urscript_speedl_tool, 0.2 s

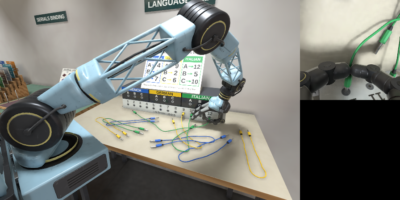R 349 459 803, -27 94 20, -89 -33 33, 0, tips 0 -12 159, 30 95 176, 0 10 161, -30 100 175. Base. Camera 501, -1 36 93, 100 2 0

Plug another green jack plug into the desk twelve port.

speedl(in_tool([-0.017, -0.003, 0.000, 0.01, -0.07, -0.01]), a=5)
rq_move(255)
set_thumb([0.000, 0.014, -0.013])
set_index([0.000, 0.000, 0.000])
set_middle([0.000, -0.021, -0.015])
set_ring([0.000, 0.000, 0.000])
set_base([0.000, 0.000, 0.00])
